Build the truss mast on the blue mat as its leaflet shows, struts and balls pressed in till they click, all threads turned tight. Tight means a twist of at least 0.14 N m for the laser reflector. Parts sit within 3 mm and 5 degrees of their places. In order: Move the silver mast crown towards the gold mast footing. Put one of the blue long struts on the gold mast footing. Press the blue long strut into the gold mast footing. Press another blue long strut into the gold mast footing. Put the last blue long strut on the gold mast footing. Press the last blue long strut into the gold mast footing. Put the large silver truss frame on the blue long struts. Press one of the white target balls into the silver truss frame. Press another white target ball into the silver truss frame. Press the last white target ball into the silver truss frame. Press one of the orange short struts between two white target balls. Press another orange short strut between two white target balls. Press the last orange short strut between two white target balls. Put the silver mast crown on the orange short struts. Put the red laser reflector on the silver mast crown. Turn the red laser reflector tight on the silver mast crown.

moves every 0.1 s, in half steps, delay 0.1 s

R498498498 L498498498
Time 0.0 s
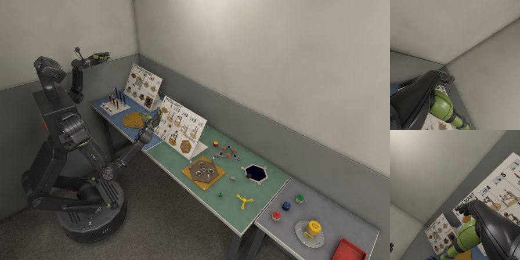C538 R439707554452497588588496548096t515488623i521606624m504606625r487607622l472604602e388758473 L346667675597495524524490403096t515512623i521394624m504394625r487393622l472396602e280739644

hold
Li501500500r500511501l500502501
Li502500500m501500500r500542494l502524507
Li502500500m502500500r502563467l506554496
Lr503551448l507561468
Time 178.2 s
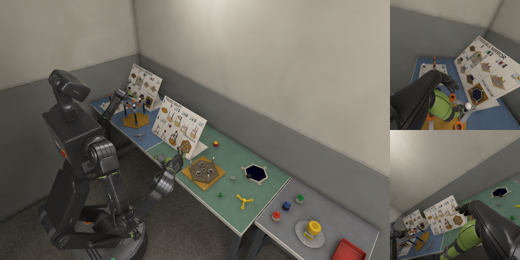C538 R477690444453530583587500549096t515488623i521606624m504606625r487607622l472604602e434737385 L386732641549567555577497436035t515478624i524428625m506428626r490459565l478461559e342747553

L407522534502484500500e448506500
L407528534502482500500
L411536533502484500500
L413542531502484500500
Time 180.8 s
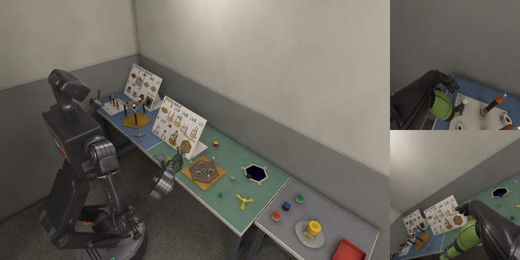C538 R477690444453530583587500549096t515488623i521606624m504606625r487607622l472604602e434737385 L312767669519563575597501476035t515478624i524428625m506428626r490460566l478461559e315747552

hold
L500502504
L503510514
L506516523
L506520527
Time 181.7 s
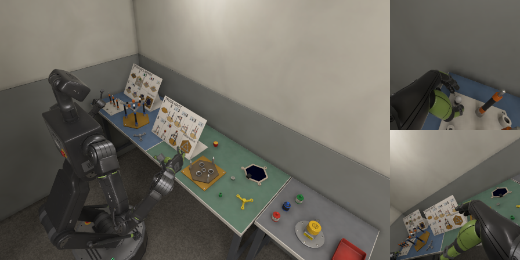C538 R477690444453530583587500549096t515488623i521606624m504606625r487607622l472604602e434737385 L314773677518563575597501476035t515478624i524428625m506428626r490460566l478461559e320742559

hold
L500498498
hold
L500498500
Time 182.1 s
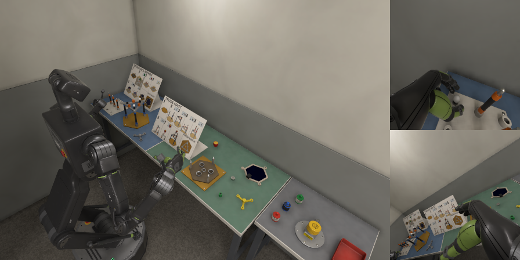C538 R477690444453530583587500549096t515488623i521606624m504606625r487607622l472604602e434737385 L314774678518563575597501476035t515478624i524428625m506428626r490460566l478461559e321742560

Lt500498500i500502500m500503500
Lt500495500i500505500m500506500
Lt500495500
Lt500495500i500505500m500506500
Lt500496500i500505500m500506500
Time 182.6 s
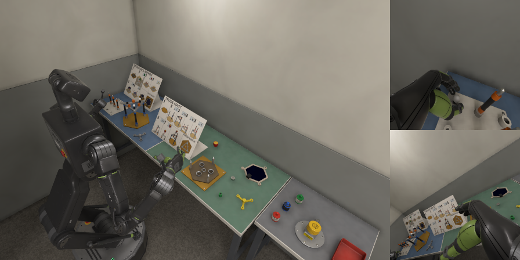C538 R477690444453530583587500549096t515488623i521606624m504606625r487607622l472604602e434737385 L314774678518563575597501476024t515473624i524434625m506435626r490460566l478461559e321742560

Lt500496500i500505500m500506500
Lt500496500i500505500m500506500
Lt500496500i500505500m500506500
Lt499500500i500505500m500501500
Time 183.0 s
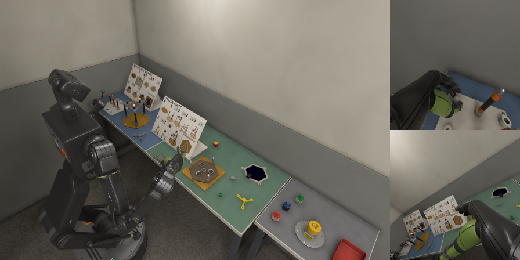C538 R477690444453530583587500549096t515488623i521606624m504606625r487607622l472604602e434737385 L314774678518563575597501476014t515469625i524440626m506441626r490460566l478461559e321742560

Li500506500m500500499
Li500506500
Li500506500
Lt501496499i499501499m500502499
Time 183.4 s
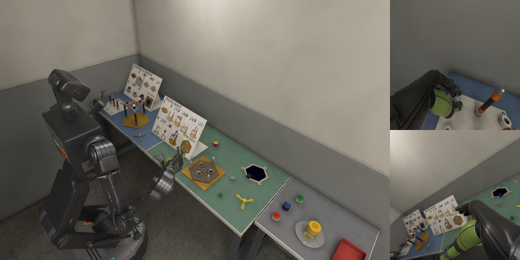C538 R477690444453530583587500549096t515488623i521606624m504606625r487607622l472604602e434737385 L314774678518563575597501476012t515470625i524447626m506441626r490460566l478461559e321742560

Lt501493499i499501499m500504499r500499498l501500498
Lt501494499i499500499m500503499r500500497
L500484500t500495499r500500497l500500497
L500464500m500503499r500500497
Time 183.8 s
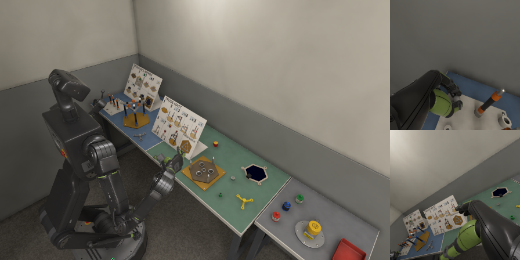C538 R477690444453530583587500549096t515488623i521606624m504606625r487607622l472604602e434737385 L314773678518563575597501476010t515469625i523446625m507441625r490460563l479461557e321742560

L500452498r500499498l500499498
L500450496
L515448489500504500500e490502495
L534446477500508500500e491508487
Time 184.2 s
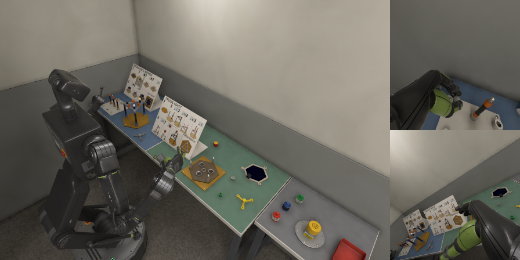C538 R477690444453530583587500549096t515488623i521606624m504606625r487607622l472604602e434737385 L315763677518563575597501476010t515468625i523446625m507441626r490459561l479460555e319742560

L553446464500510500500e500516480
L566446457502512500500t499495499m499504499r500500499
L572446454502514500500m499504498l500500499
L572448452502514500500t499494498
